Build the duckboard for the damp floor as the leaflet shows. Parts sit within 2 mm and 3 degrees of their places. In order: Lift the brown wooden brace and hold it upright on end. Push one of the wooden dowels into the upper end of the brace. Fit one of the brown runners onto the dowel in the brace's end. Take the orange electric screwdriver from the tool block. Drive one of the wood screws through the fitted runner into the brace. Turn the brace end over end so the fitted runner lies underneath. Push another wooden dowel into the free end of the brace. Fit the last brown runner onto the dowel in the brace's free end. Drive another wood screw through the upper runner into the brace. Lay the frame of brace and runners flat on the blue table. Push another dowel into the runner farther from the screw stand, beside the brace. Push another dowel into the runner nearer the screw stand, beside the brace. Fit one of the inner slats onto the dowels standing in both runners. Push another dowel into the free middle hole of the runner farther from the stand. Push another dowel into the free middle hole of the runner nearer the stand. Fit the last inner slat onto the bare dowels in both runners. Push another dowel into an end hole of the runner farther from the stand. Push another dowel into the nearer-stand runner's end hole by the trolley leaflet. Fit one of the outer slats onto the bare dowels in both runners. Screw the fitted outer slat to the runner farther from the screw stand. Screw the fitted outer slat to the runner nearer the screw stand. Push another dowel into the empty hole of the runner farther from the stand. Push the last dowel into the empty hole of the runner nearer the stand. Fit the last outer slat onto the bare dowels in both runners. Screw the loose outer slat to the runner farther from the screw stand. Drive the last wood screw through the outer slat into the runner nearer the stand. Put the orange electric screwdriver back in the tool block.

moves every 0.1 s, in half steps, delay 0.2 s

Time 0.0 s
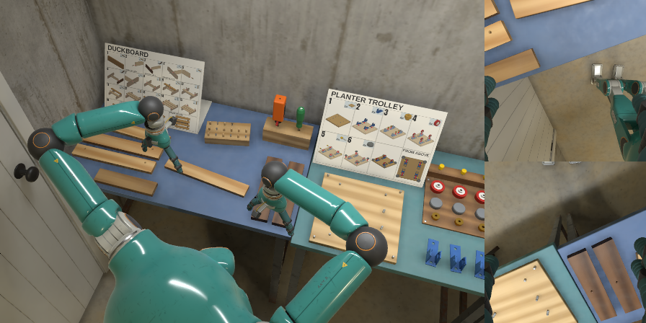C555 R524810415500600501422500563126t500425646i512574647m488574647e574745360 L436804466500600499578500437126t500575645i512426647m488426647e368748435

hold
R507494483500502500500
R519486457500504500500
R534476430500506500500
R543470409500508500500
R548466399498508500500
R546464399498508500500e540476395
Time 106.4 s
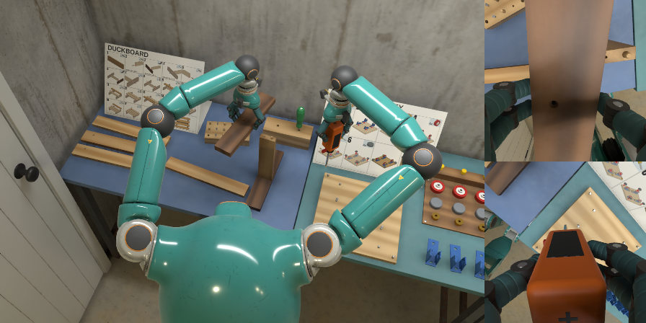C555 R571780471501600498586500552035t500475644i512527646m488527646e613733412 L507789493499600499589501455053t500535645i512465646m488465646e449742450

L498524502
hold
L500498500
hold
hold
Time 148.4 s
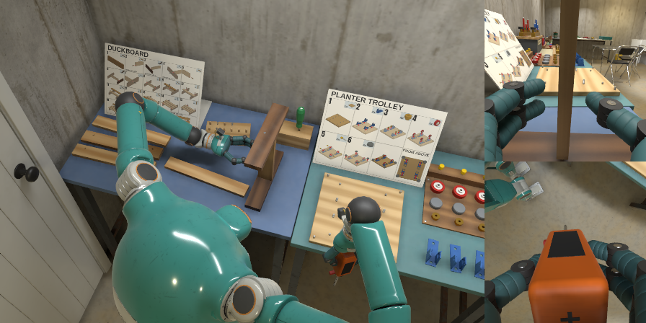C555 R567778367499600499596501528035t500475644i512527646m488528646e573735295 L511836493594500465465500406024t500521643i512479645m488479645e410778500

L534500488t500502503i500499502m500500502
L531496491t500501503i500501502m500501502
L517498494t500506503i500501502m500501502
L506502497i500504501m500504501
Li500505500m500505500
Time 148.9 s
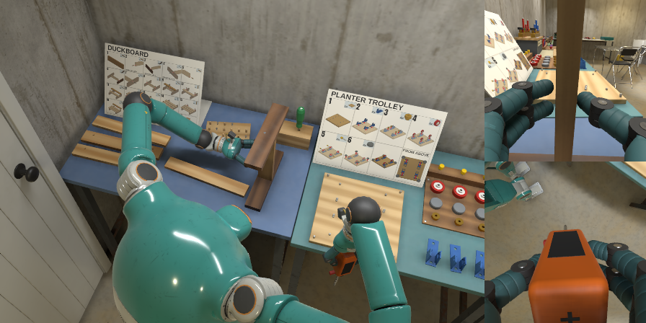C555 R567778367499600499596501528035t500475644i512527646m488528646e573735295 L519836490594500465465500406022t500522646i512482647m488482647e415780501

Li500505500m500505500
Lt500501500i500506500m500506500
Lt500490497i500507497m500507497
Lt500476490i500517492m500517492
Lt500466481i500525486m500525486
Lt500467480i500526485m500526485
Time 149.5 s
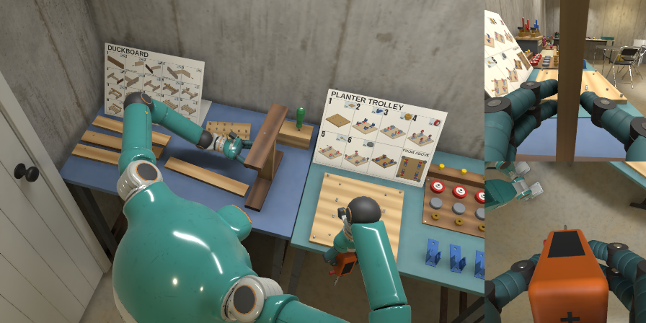C555 R567778367499600499596501528035t500475644i512527646m488528646e573735295 L519836490594500465465500406013t500519644i512488646m488489646e415780501

Lt500467480i500527485m500527485
Lt500467481
hold
L500494500
L500468500501502499500
L500438500506504497500
L501432501518512493500
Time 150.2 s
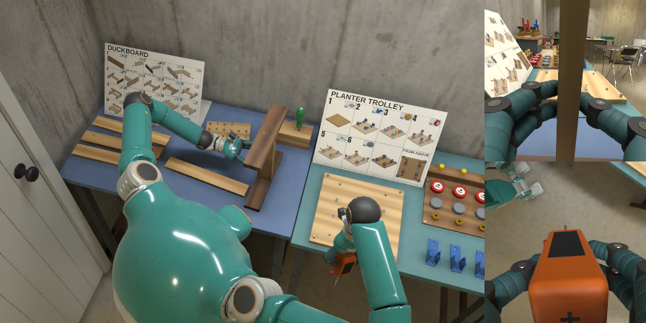C555 R567778367499600499596501528035t500475644i512527646m488528646e573736295 L519832490594500465465501406011t500517644i512489646m488489646e414778501

L500450500531520488500
L500464500535522487500
L500468503537522485500
L501468501538524487500
L501468501538524487500
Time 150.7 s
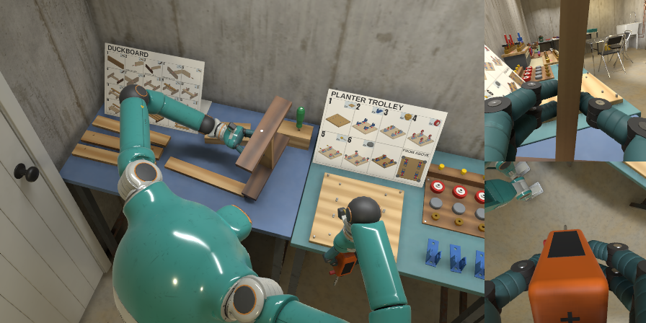C555 R567778367499600499596501528035t500475644i512527646m488528646e573736295 L518821490586503449451531419011t500517644i512489646m488489646e414770501

L501468501535524487500
L501470501535524487500
L501470501535524484500e523478502
L500470500534524482500
L500470500534524482500
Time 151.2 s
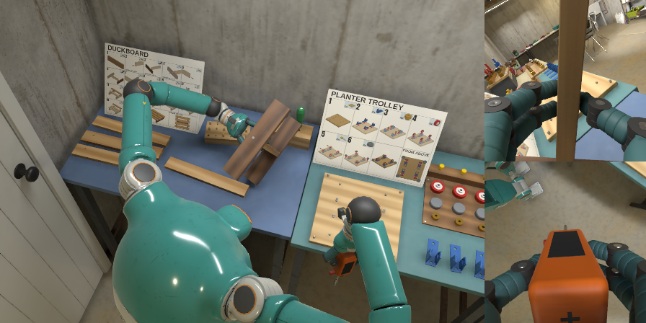C555 R567778367499600499596501528035t500475644i512527646m488528646e573736295 L518813490573513433442562447011t500517644i512489646m488489646e419765501

L503468500534526482500
L501470499532526481500
L501472499532526481500
L497474497532526481500
L494480492531526483500
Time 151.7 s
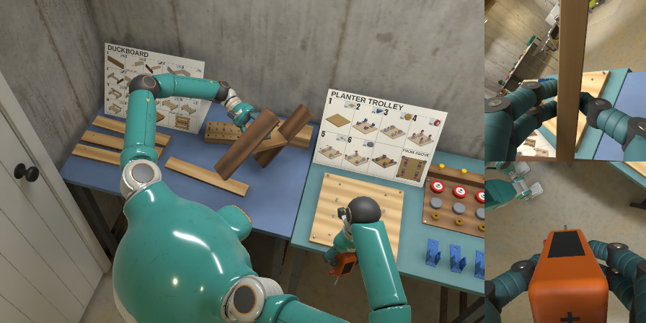C555 R567778367499600499596501528035t500475644i512527646m488528646e573736295 L518806490559524423446582484011t500517644i512489646m488489646e424761501

L490490485529526481500
L488496483529528481500
L491502486529528478500
L494508492529528478500
L496518496528528480500
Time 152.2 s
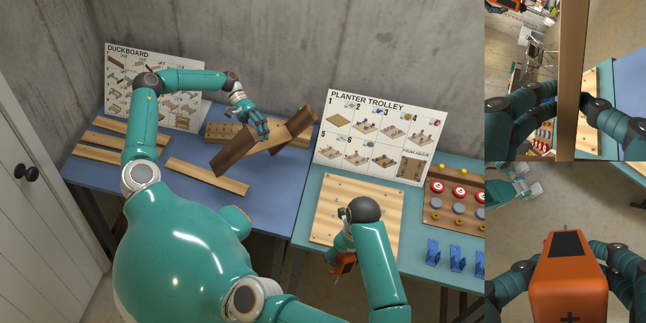C555 R567778367499600499596501528035t500475644i512527646m488528646e573736295 L516806486544537418463590521011t500517644i512489646m488489646e427758501

L500522497527530481500e531500500
L501524499527530481500e533500498
L503522500528530480500e527500498
L501522501528530480500e523502500
L501524499525532480500e523502500
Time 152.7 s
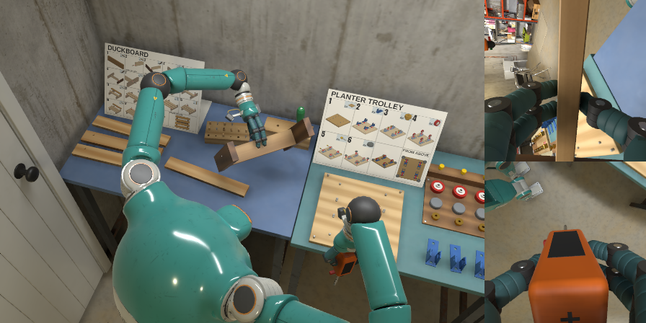C555 R567778367499600499596501528035t500475644i512527646m488528646e573735295 L515812486529551419489586551011t500517644i512489646m488489646e434758501

L501520499525532480500
L501520499524532481500
L500520500524534481500
L500522500524534481500
L501522499524534481500
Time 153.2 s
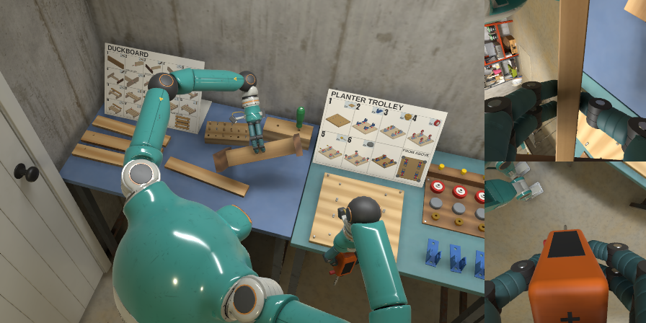C555 R567778367499600499596501528035t500475644i512527646m488528646e573736295 L515819486517564425519573566011t500517644i512489646m488489646e440759501

L501522499524534481500
L501522499524534481500
L501522499524534481500
L500522497522534483500
L500522497522536485500
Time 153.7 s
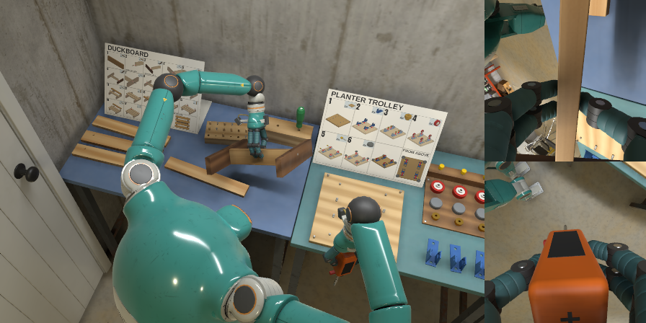C555 R567778367499600499596501528035t500475644i512527646m488528646e573736295 L515826486507577437552551568011t500517644i512489646m488489646e443759500

L501520499522538485500
L501520499521538484500
L499520499521536484500
L499520499522536485500
L501520499522536485500e508490497
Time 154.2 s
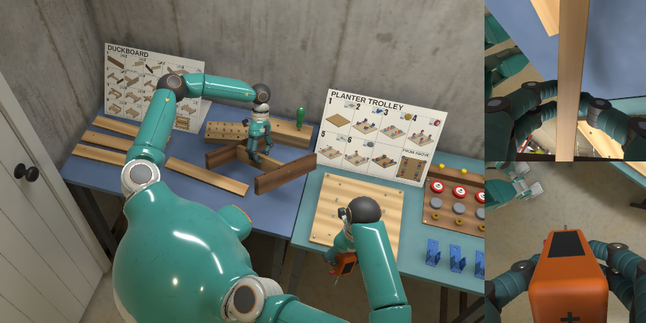C555 R567778367499600499596501528035t500475644i512527646m488528646e573736295 L515833485500588452579529553011t500517644i512489646m488489646e446759500

L500522497521538487500e508490497
L500522497520538488500e508494497
L500522497521540490500
L501520499521540490500
L500522497522538491500
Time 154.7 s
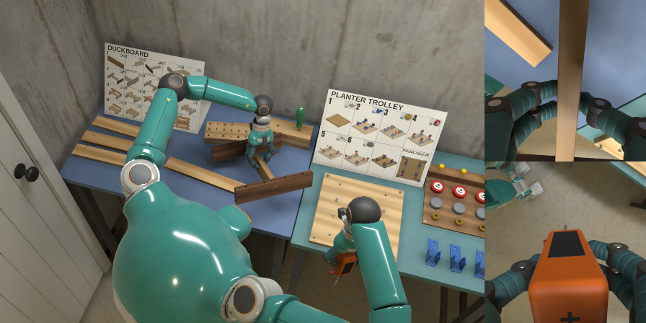C555 R567778367499600499596501528035t500475644i512527646m488528646e573735295 L516841485496596473597510522011t500517644i512489646m488489646e448757499

L500522497522538491500
L500520497521540493500
L497522497521540493500
L499524496520538491500
L500532497515530493500
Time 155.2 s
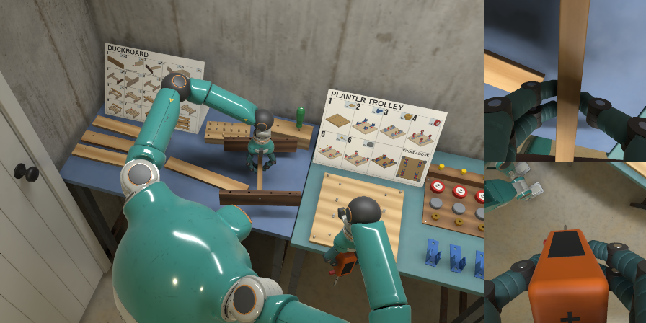C555 R567778367499600499596501528035t500475644i512527646m488528646e573735295 L515847485498600492599502490011t500517644i512489646m488489646e450757498

L499542499510520496500
L499548499504510499500e516520498
L500544500
L500532500
L500526500t500475487i500521489m500521489
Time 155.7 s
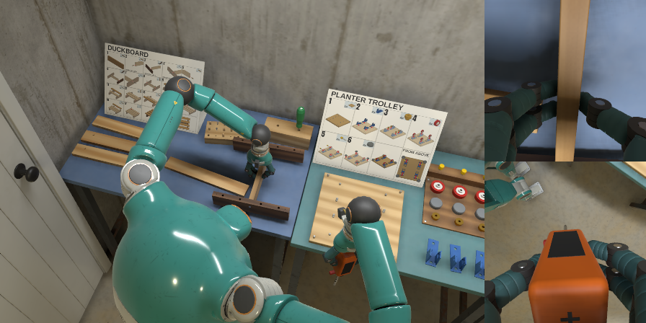C555 R567778367499600499596501528035t500475644i512527646m488528646e573735295 L516859485500600501596500473011t500517644i512489646m488489646e453761498

L500514500t500491496i500508497m500508497
Lt500501500i500499500m500499500
L499510501500500500500t500502500i500498500m500498500
Lt500503500i500497500m500497500
Lt500504500i500497500m500496500
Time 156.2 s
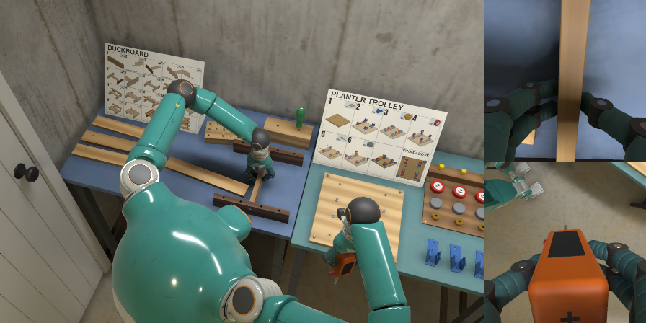C555 R567779367499600498596502528035t500475644i512527646m488528646e573735295 L516862485501600501596499473016t500519644i512487646m488487646e453763498

L499498499t500508501i500489500m500488500
L499498499t500506501m500490500
Lt500502501
Li500497501m500497501
hold
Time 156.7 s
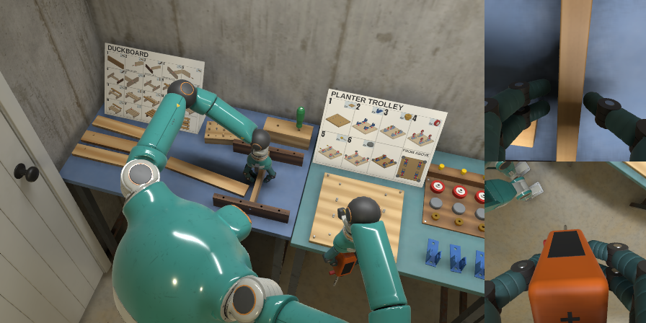C555 R567778367499600499596501528035t500475644i512527646m488528646e573735295 L516862485501600501596499473034t500526645i512475646m488475646e453764498

hold
hold
hold
hold
hold
L499500499
Rt500534483i500469488m500468488
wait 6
L500498500
hold
L500498500
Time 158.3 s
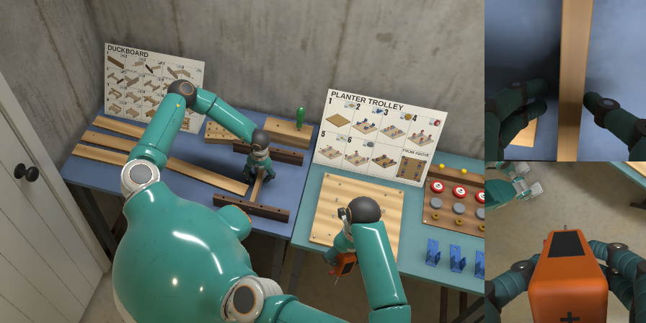C555 R567778367499600499596501528035t500475644i512527646m488528646e573735295 L515862485501600501596499473034t500526645i512475647m488474647e453763498

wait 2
L500470500
L497440503
L489418514
L478418529t500497501i500505500m500505500
L460444556t500490501i500506500m500511500
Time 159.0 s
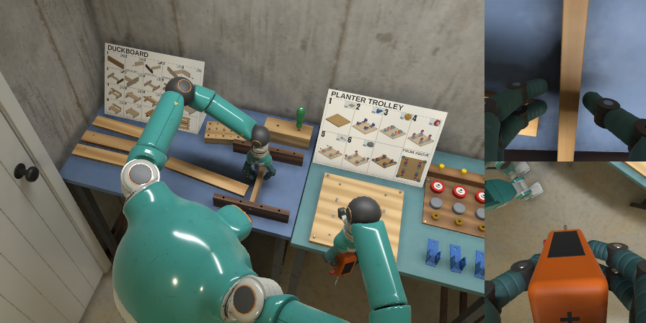C555 R567778367499600499596501528035t500475644i512527646m488528646e573735295 L515854485501600501596499473034t500526645i512475647m488475647e449757499

L443478579t500495500i500506500m500506500e435484507
L434496592499498501500t500494500i500506500m500506500
L435498593t500498499i500501499m500502499
L435500593t500489496i500507497m500508497
L435500593t500498500i500503500m500502500
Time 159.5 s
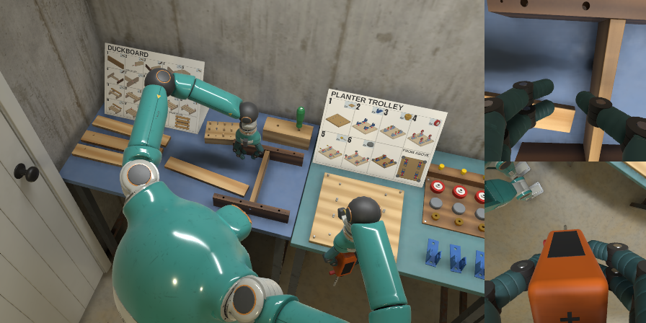C555 R567778367499600499596501528035t500475644i512527646m488528646e573735295 L500844506501600500597499474017t500517646i512483647m488484647e432754500

L435500593500498500500t500492497i500507498m500506498
L436502589t500485493i500513495m500512495
L446510576t500503501i500499501m500498501e479506499
L457522559t500509504
L476532533
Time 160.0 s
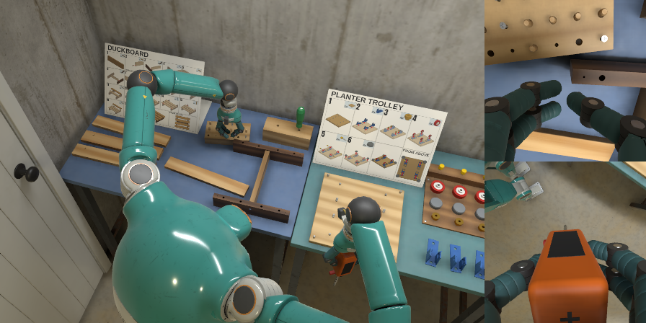C555 R567778367499600499596501528035t500475644i512527646m488528646e573735295 L484845530501600500597499475000t500505641i512493643m488493643e421756500

L492534511
L501522501
hold
hold
hold
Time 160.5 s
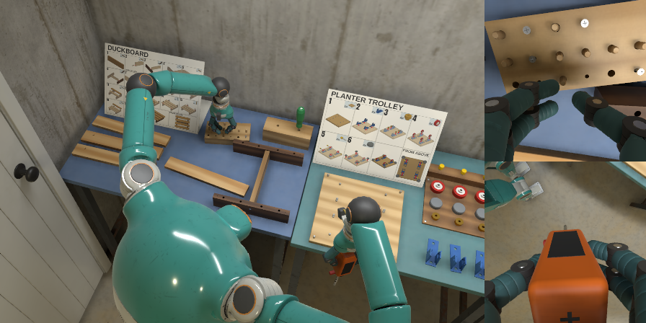C555 R567778367499600499596501528035t500475644i512527646m488528646e573735295 L481851534501600500597499475012t500515646i512486646m488486647e422759501

L496516499
L491530497501502501500
L493534499
L497528500500502500500
L500516500
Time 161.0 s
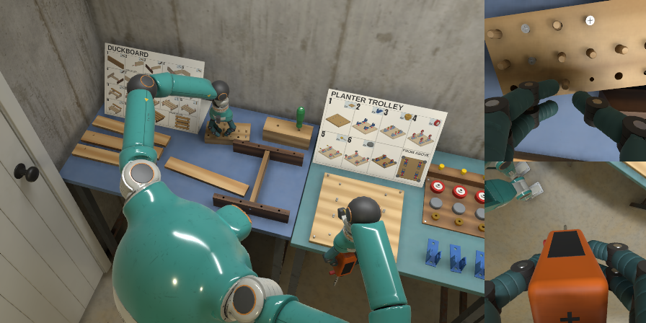C555 R567778367499600499596501528035t500475644i512527646m488528646e573735295 L480856534500600501597500474012t500515646i512486646m488486647e422761501

hold
L500500500
Lt500496500i500504500m500504500
Lt500495500i500505500m500505500
Lt500495500i500505500m500505500
Lt500495500i500505500m500505500
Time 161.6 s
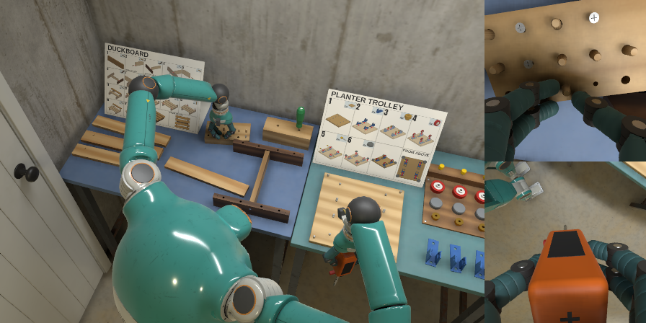C555 R567778367499600499596501528035t500475644i512527646m488528646e573735295 L480858534500600500596500474005t500512646i512489647m488489647e423762501

Lt500495500i500505500m500505500
Lt500499500i500501500m500503500
Lt500497498i500503498m500501499
Lt500494497i500506497m500503498
Lt500494497
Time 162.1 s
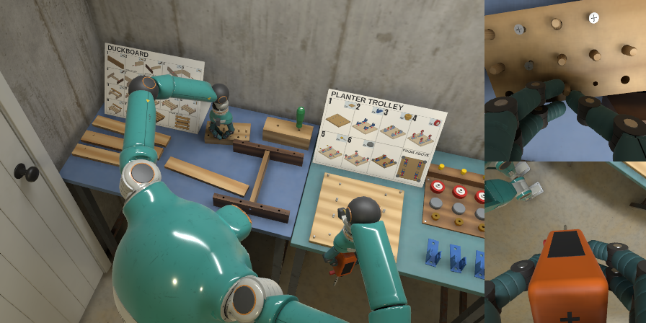C555 R567778367499600499596501528035t500475644i512527646m488528646e573735295 L480858534500600500596500474000t500509646i512491647m488494646e423762501

Lt500494498i500507498m500503499
hold
Li500507497
hold
hold
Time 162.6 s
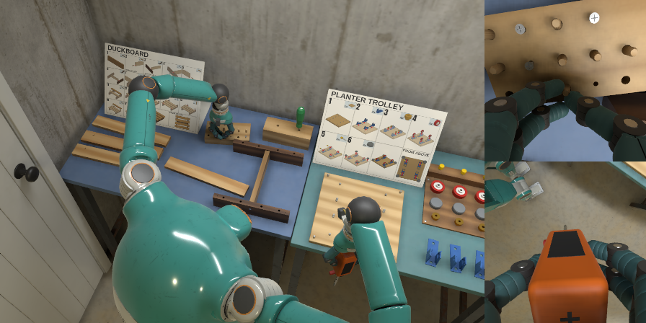C555 R567778367499600499596501528035t500475644i512527646m488528646e573735295 L480858534500600500596500474000t500508645i512491647m488497645e423762501

hold
L500478500
L500452497
L503426489500504500500
L509420473500508500500
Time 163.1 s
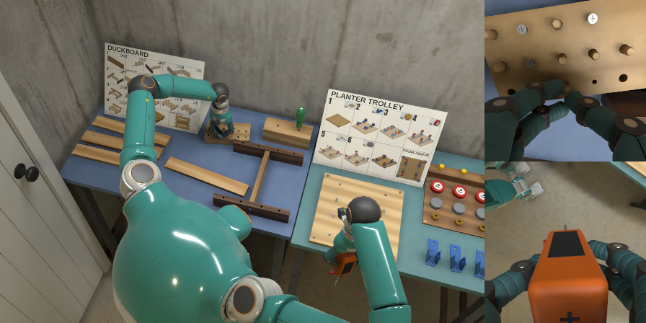C555 R567778367499600499596501528035t500475644i512527646m488528646e573735295 L480853533500600500596500474000t500508645i512491647m488497645e421760501

L523442439501520501500
L537476405503534503500e504472496
L543494386503540503500e518478498
L545496382503538503500
L543494383501538501500
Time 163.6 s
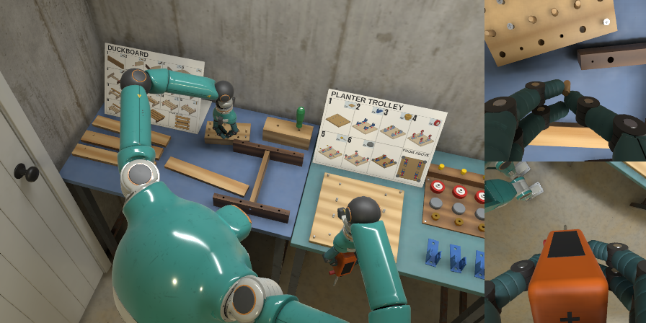C555 R567778367499600498596502528035t500475644i512527646m488528646e573736295 L487841515499600502588502453000t500508645i512491647m488497645e420752499

L542498385501540501500
L543498386501540501500
L545496385501538501500e569490497
L543496383501538501500e579488493
L542496382503540500500e586492489
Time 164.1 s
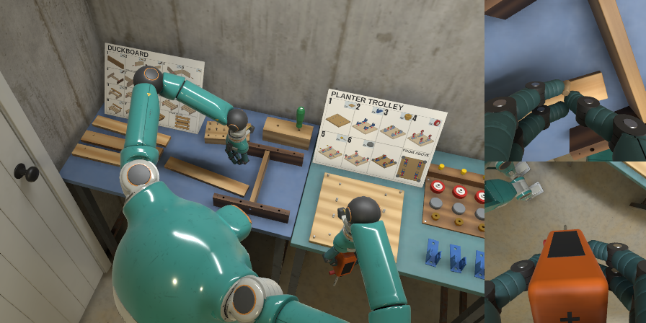C555 R567778367499600499596501528035t500475644i512527646m488528646e573735295 L498840484499600505566504425000t500508645i512491647m488497645e433750499

L543496383503540500500e594498483
L542498385503538500500e599500476
L539502393503536500500e597502469
L534510408501530501500e587508467
L520526445500518500500e559518479
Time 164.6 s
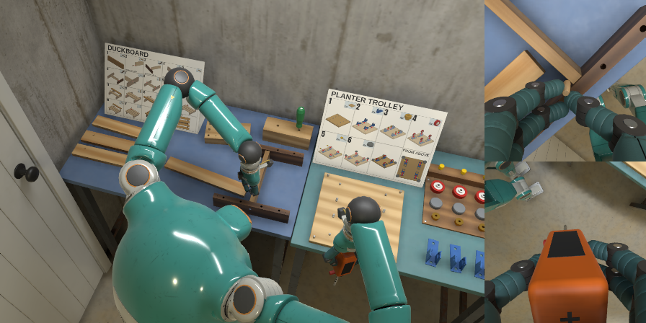C555 R567778367499600499596501528035t500475644i512527646m488528646e573735295 L509839453501600509535508407000t500508645i512491647m488497645e458749494

L508534480
L500526497499502499500
hold
hold
hold
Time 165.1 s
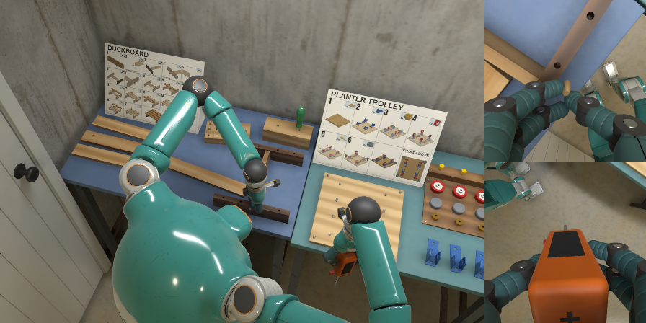C555 R567778367499600499596501528035t500475644i512527646m488528646e573736295 L512845446502600509527508404000t500508645i512491647m488497645e467753491

hold
hold
L500500503
hold
hold
hold
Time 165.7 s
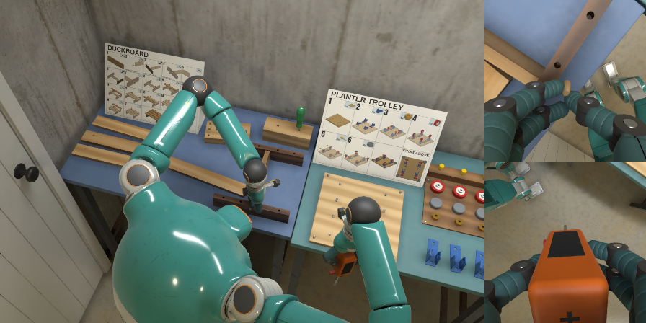C555 R567778367499600499596501528035t500475644i512527646m488528646e573736295 L512845446502600509527508404000t500508645i512491647m488497645e467753491

L509502511i500508497
L516506524500500497500
L515510522
L510512515
L506514506
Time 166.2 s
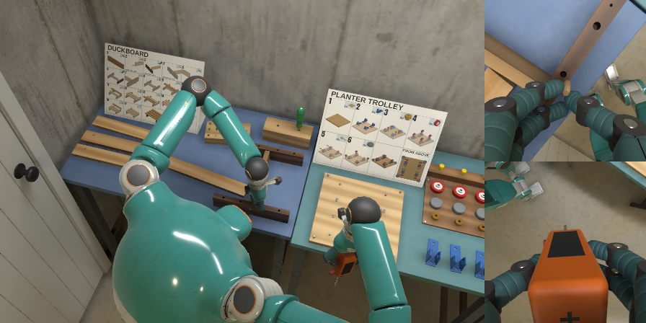C555 R567778367499600499596501528035t500475644i512527646m488528646e573736295 L515846450503600509527507404000t500508645i512491647m488497645e465754492

L501512501
hold
L500502500
hold
hold
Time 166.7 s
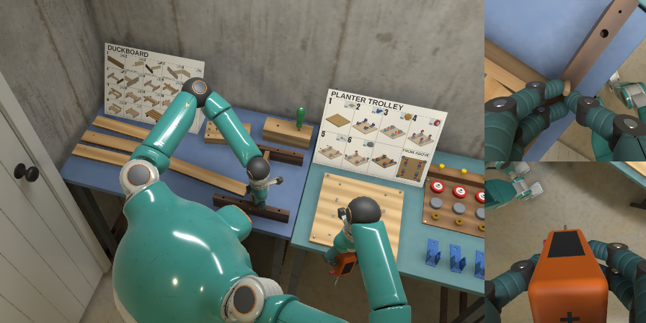C555 R567778367499600499596501528035t500475644i512527646m488528646e573736295 L515848450503600509527507404000t500508645i512491647m488497645e466755492

hold
L500502500t500497499m500500499
L500504500i500506498m500500499
Lt500499499i500502499m500500501
Lt500501500i500499500m500499501
L500498500t500502500i500498500m500498500
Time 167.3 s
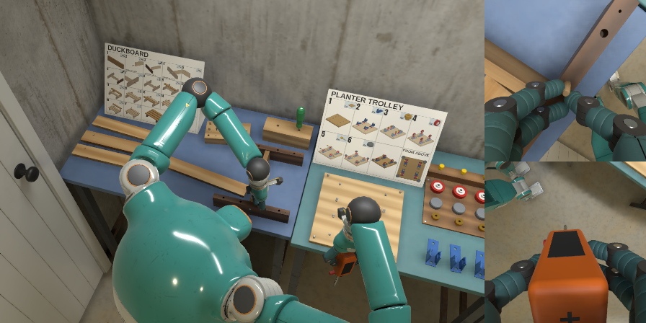C555 R567778367499600499596501528035t500475644i512527646m488528646e573736295 L515849450503600509527507404000t500509645i512490647m488496645e466756492

L500494500t500503500i500497500m500496500
L500484500t500504500i500496500m500495500
L500474500t500505500i500496500m500493501
L500470500t500504500m500494501
L500474503499500501500m500495501
L502486518490500504500
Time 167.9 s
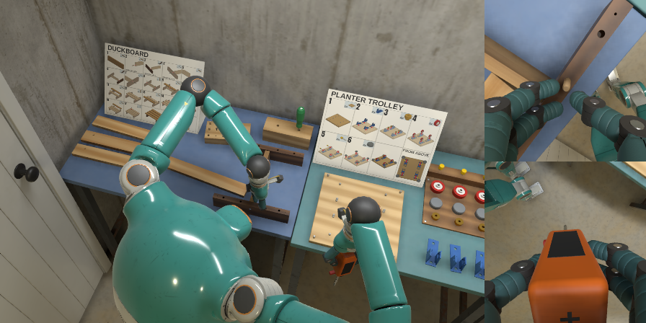C555 R567778367499600499596501528035t500475644i512527646m488528646e573736295 L515843450503600508527507404011t500515645i512485647m488488646e465753492

L505496532483500506500
L503506525487498504500
L502514510i500500499
L500516500
L499516499
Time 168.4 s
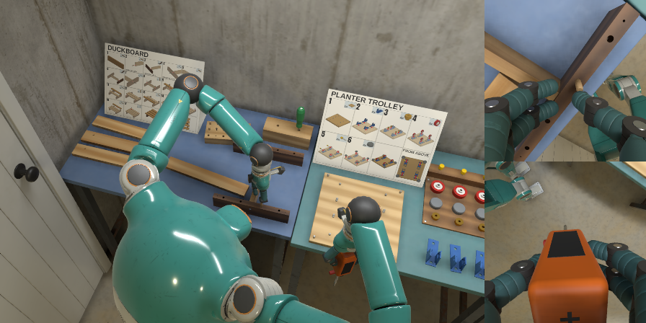C555 R567778367499600499596501528035t500475644i512527646m488528646e573736295 L516844455500600500528500404012t500515645i512485647m488486646e460754495

L500518500
L499520501e507506498
L500526503e508508497
L500532503t500502501
L499534504501500501500
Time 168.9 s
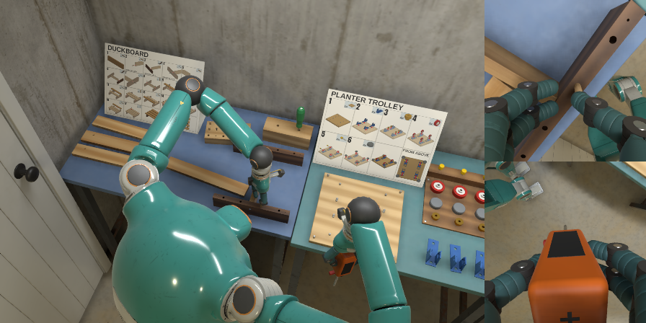C555 R567778366499600499596501528035t500475644i512527646m488528646e573735295 L516847454501600500527500404011t500514644i512485646m488486646e461756494

L499536507t500504503
L497536509t500506504
L497536511
L497538511t500509505
L497538511t500510506
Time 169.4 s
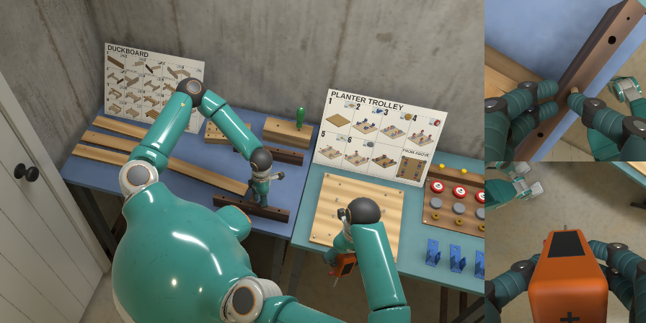C555 R567778366499600499596501528035t500475644i512527646m488528646e573735295 L516850453501600499527498404008t500511642i512485646m488486646e462758494

L497538511t500511506
Lt500512507
Lt500514508
Lt500515508
L496528513t500516508
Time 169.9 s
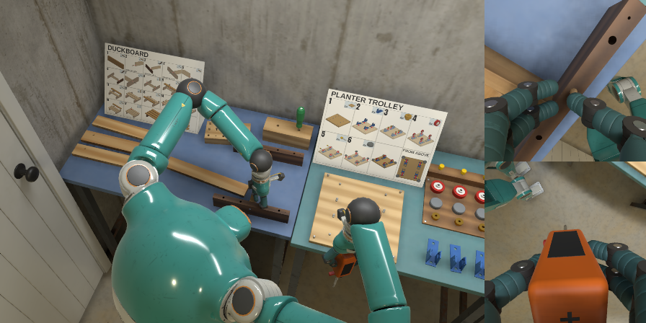C555 R567778366499600499596501528035t500475644i512527646m488528646e573735295 L516850453501600498527498404007t500510642i512485646m488486646e462758494

L497500511t500517508
L497468514t500517507
L495444534503488500500t500514505
L490434565503476500500t500497498
L483460595501466501500t500490496
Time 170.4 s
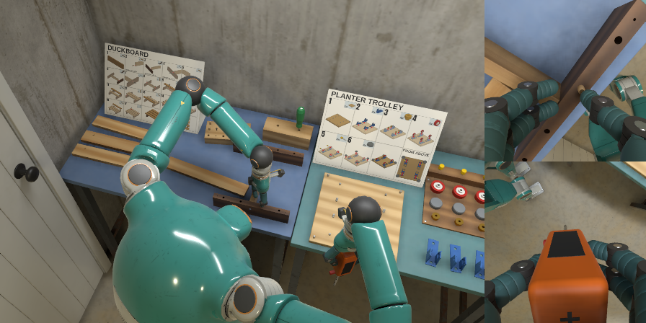C555 R568778367499600499596501528035t500475644i512527646m488528646e573736295 L515842460501600500533500406025t500528650i512485646m488486646e458754495

L483492615500460500500t500490495e439494514
L482508625500456500500t500494497e445502514
L481510626500456500500e453508511
L479510622500458500500e463512509
L481506623500458500500t500499500
